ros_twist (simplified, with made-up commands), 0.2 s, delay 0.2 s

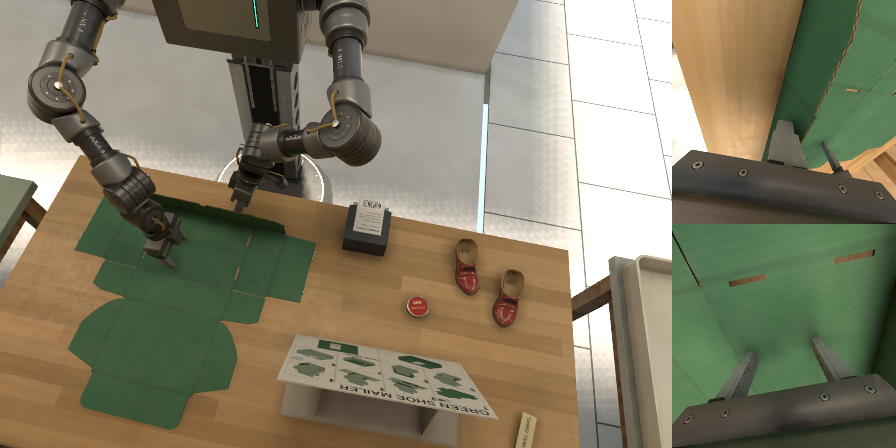R 570 -80 16, 0 14 -99, -100 2 0, 75. L 441 64 72, 31 -29 -91, 94 -2 33, 0. Base. Camera 1002 375 1144, -47 -3 -88, -16 99 5

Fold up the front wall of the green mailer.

right_twist: {linear: {x: 0.000, y: 0.000, z: 0.000}, angular: {x: 0.00, y: 0.00, z: 0.00}}
right_gripper: {position: 0.076}
left_twist: {linear: {x: -0.098, y: 0.189, z: -0.049}, angular: {x: -0.13, y: 0.25, z: -0.02}}
left_gripper: {position: 0.031}
cmd_vel: {linear: {x: 0.000, y: 0.000}, angular: {z: 0.00}}
